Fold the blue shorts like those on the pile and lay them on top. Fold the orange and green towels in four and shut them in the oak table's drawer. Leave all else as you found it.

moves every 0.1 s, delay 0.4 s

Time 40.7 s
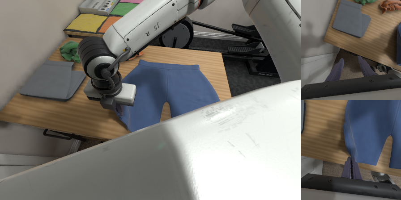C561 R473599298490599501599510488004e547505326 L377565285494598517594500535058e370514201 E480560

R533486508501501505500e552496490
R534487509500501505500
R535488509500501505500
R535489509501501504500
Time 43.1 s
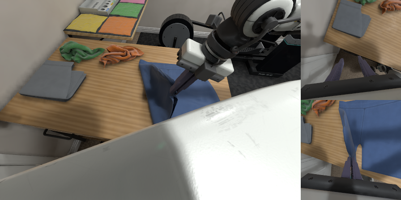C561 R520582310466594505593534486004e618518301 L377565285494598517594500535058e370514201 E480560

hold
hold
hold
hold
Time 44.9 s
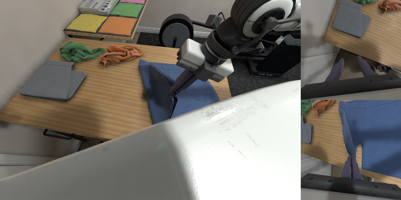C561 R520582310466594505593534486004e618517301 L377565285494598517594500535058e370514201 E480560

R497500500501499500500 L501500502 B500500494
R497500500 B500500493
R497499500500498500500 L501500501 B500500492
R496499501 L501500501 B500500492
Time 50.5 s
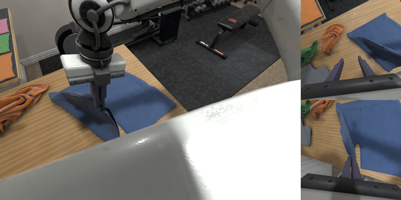C561 R455583296472594481578534552004e547508326 L380566291495598516595500531058e370511208 E480560

R489501491500496501500 L499500499 B500500479
R489500491500496500500 B500500479
R489499491500495500500 L499500499501499500500 B500500479
R490499491500496500500 B500500479
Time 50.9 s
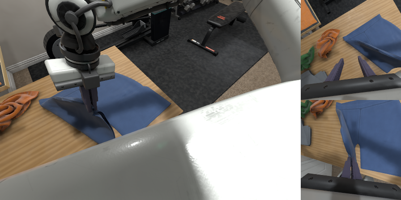C561 R451582292473594479574534558004e541509325 L380566291495598516595500531058e370511206 E480560

R491500491500496500500 B500500480
R491500491500496500500 L500500499 B500500481
R491500491500496501500 L499500498 B500500482
R491500492500496501500 B500500482
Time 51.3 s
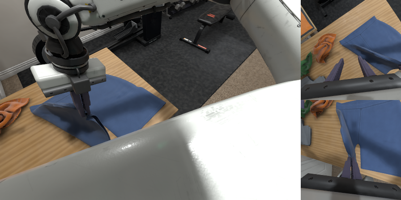C561 R446583288475594477570534562004e535510324 L379566290494598517595500531058e370511206 E480560

R492500492500496500500 L500500499 B500500482
R492500492500497500500 L500500499 B500500483
R492500491500497500500 L499500499 B500500484
R492499492500497500500 L499500498500499500500 B500500485
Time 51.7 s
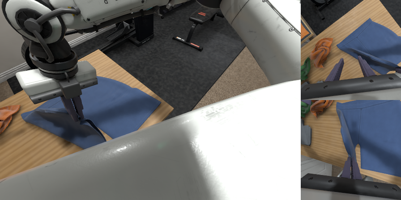C561 R442583284476594475566534567004e530511322 L379566290494598517595500531058e370512205 E480560

R493499492500497500500 L499500498 B500500485
R494500493500497500500 B500500486
R494500493500497500500 L499500499 B500500486
R495500493500497501500 B500500487
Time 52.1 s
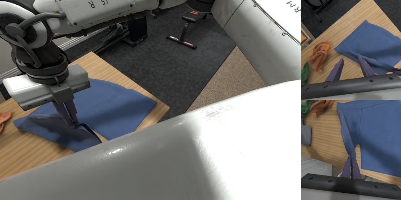C561 R438583281477594474563534570004e525512321 L379566289494598517595500531058e370512205 E480560

R495500493500497501500 L499500498 B500500488
R495500493500497500500 B500500489
R495500494500498500500 L499500498500499500500 B500500490
R495500494500498500500 L499500498 B500500491
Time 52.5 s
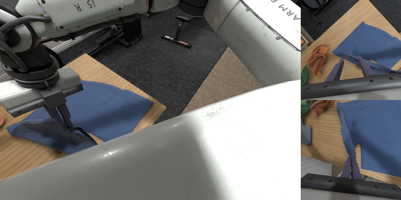C561 R435583277479594473559534573004e521512319 L378566289494598517595500532058e370512204 E480560

R496500495500498500500 B500500491
R497500495500498500500 L499500499 B500500492
R497500496500498500500 L499500499 B500500493
R497499496 L499500498 B500500493
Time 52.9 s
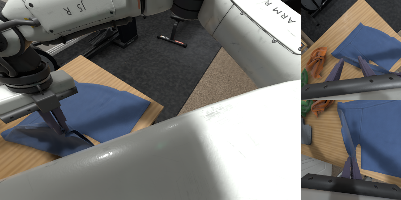C561 R433583274480594472556534575004e518513317 L378566288494598517594500533058e370513204 E480560

R497499496500499500500 B500500494
R498500497 L500500498500499500500 B500500495
R498500497500498500500 L499500498 B500500496
R498500497 L499500498
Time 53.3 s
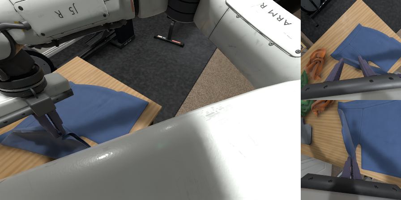C561 R431583272481594472554534577004e515513315 L378566287494598517594500533058e370513203 E480560

R498500497 L499500498 B500500498
R499500498 L499500498
L499500499
R500500499500499501500 L499500499500499500500
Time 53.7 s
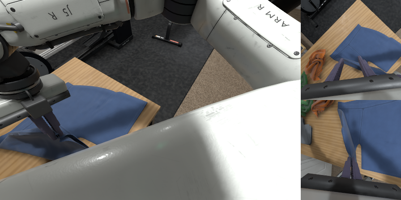C561 R431583271481594471552534578004e514513315 L377566287494598517594500534058e370514202 E480560

R499500499 L499500498
hold
hold
hold
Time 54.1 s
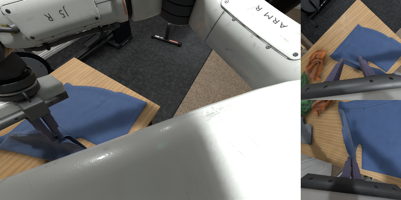C561 R430583270481594471552534578004e513514314 L377566286494598517594500534058e370514202 E480560

E505499
E525498
E556497
E590495
E617494
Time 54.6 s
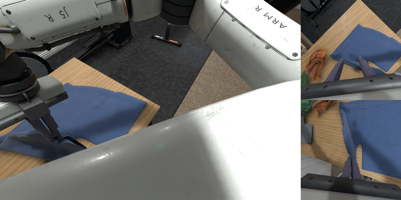C561 R430583270481594471551535579004e514514314 L377566286494598517594500534058e370515202 E480560

E631493
E629493
E612493
E582495
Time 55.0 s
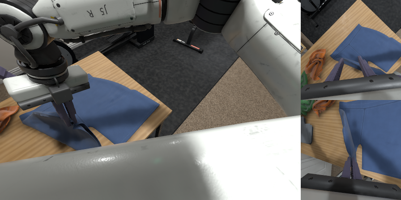C560 R444583290473594479573535559004e537514305 L399566322499598518600500503058e365515244 E498559

hold
hold
hold
hold
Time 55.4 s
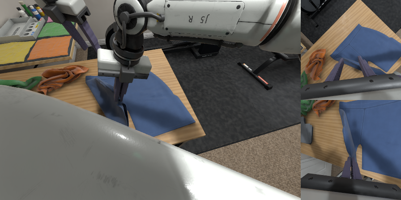C558 R474583309466594493592535520004e565514281 L448566358508598516591500458058e383515303 E525558

hold
hold
hold
L494502504501497500500
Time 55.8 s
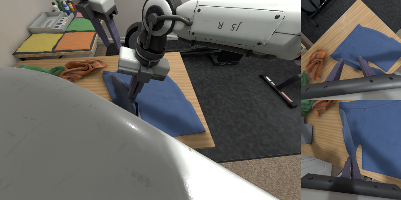C558 R482583311466594497593535509004e569514273 L462566363509598515585500448058e392515316 E532557

L488505508501494500500
L481509512501491499500
L477513515502488499500
L474517517503486500500
L472520519503485500500
L473523519503484500500
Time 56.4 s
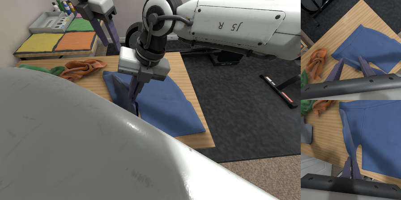C558 R482583311466594497593535509004e569514273 L458568365509598517588500453058e389518314 E532557

L475525517504484500500
L476527516504484500500
L478529515504484499500
L480531514504484499500
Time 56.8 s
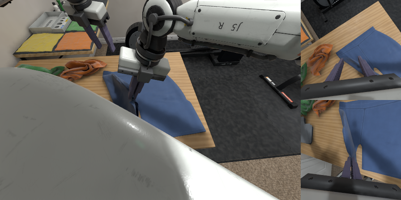C558 R482583311466594497593535509004e569514273 L448574372506598521595501470058e386523312 E532557

L482532513503485499500
L484535512502488500500
L485538511502492500500
L488541510
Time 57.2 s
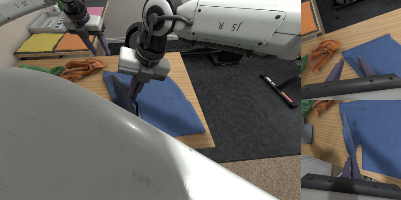C558 R482583311466594497593535509004e569514273 L438586379501596527600501494058e383528309 E532557

L490542509
L493538506
L495532504
L497523503
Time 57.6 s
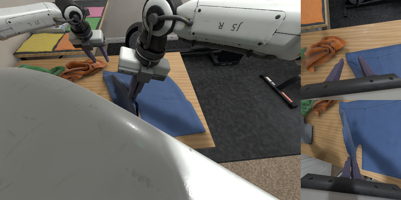C558 R482583311466594497593535509004e569514273 L431602384496595530599500512058e383530308 E532557

L498515502e502503504
L499508500e500503502
Le500501500
L500499500
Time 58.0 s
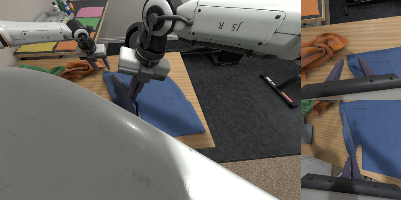C558 R482583311466594497593535509004e569514273 L427618387496595530599500513058e385530311 E532557

hold
hold
L500501500
L500504500
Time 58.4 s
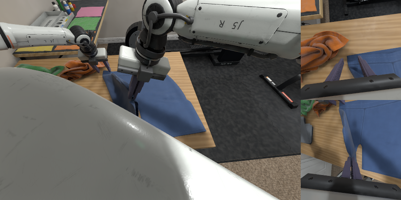C558 R482583311466594497593535509004e569514273 L427622387496595531599500513058e386530312 E532557

L500507500
L501509500
L501510500
L501511499
L501509499e502503503
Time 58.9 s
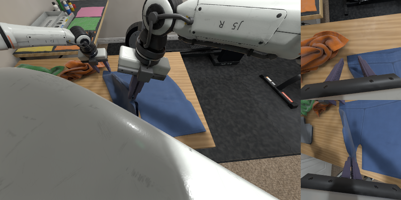C558 R482583311466594497593535509004e569514273 L426623387496595530599500513058e386530312 E532557

Re501501500 L500507500e501505501
L500504500
L499503499500500500493
L500503500
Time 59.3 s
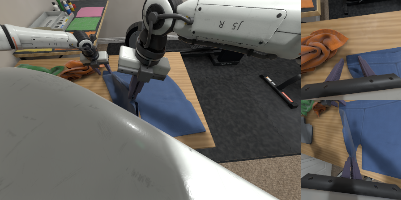C558 R482583311466594497593535509004e569514273 L427627387496595530599500513058e388530314 E532557

L502503500499500501485
L502503500
L502503499500499501493
L503503500
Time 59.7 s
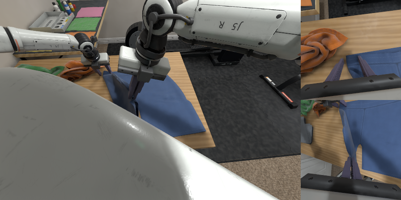C558 R483583311466594497593535509004e569515274 L427628388497595531599499513058e387531314 E532557

L502503500499500500490
L502503500499500500490
L501503500500500501495
L503503500
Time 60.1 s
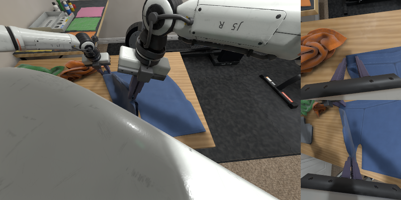C558 R482583311466594497593535509004e569515274 L428628388496595531599500513036e388531315 E532557

L502503500500500500493
L503503500
L502503500499500500492
L503503500
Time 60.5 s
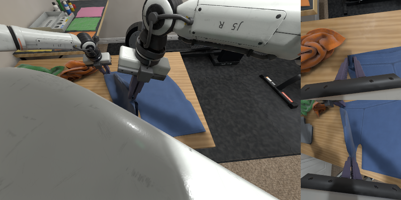C558 R482583311466594497593535509004e569515274 L430628388496595531599500513021e389531316 E532557

L503504500500500501495
L504504500500500501495
L503503500
L502504500
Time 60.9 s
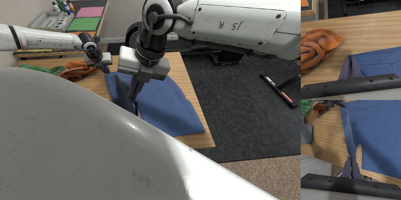C558 R482583311466594497593535509004e569515274 L431628388496595531599499513009e390531316 E532557

hold
hold
hold
hold
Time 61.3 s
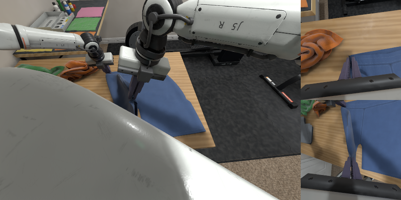C558 R482583311466594497593535509004e569515274 L432628388495595531599500513008e390531317 E532557

R500498498 L502498499
R501496496 L504492500501500500500
R502494492 L508483501502500500500
R502492489500499500500 L511476501502500500500
R502490487 L514472502503500500500
R503489485500499500500 L517472502504500500500
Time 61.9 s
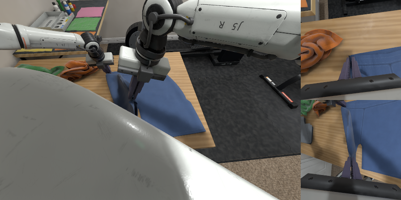C558 R483582310466594497593535509004e570514273 L433627388495595531599500513008e390531317 E532557

R504489483 L521474502504500501500
R504489482499499500500 L524475503504499502500
R504489481 L526478504503499503500
R504489481499499501500 L527480503503499503500
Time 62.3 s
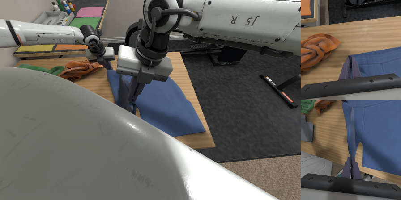C558 R483579306466594497593535510004e572512272 L437619389496594534599500513008e390530316 E532557

R504489481 L528481503504499502500
R504490481500499501500 L529483504504499502500
R504491482500499501500 L530485504503499502500
R506492485 L531487504503499503500
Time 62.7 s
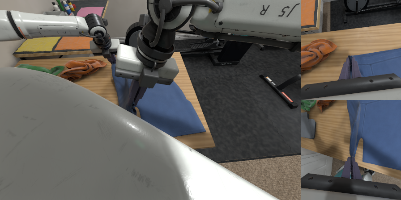C558 R485575299466594496593535511004e576508269 L447608390493592539599502514008e393527320 E532557

R506493488499500501500 L531490503504499503500
R508495492499499502500 L531493504505499503500e533490516
R514501496499499503500 L531498504504498504500e537492516
R522507500499500504500 L530502504503497504500
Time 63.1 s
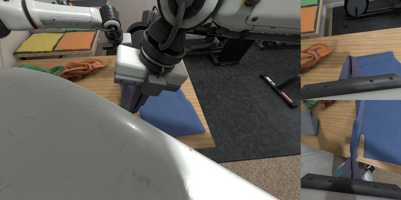C558 R487570291464593496592536512004e581505266 L460600391489589544599505516008e403524327 E532557

R528511503499500504500 L526505503502498504500
R530512504500500503500 L520505503502498504500
R530513503500500502500 L517506502502498503500
R530514503499500502500 L515507502502499502500
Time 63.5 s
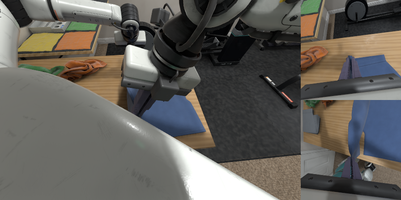C558 R491568287462592495591539512004e587506263 L473597393483586549598509518008e417521334 E532557

R530515503499500502500 L514507502502499502500
R529515503500500502500 L513508502502498503500
R529516502500500502500 L513508502502498503500
R529517503500500502500 L512508502502499503500
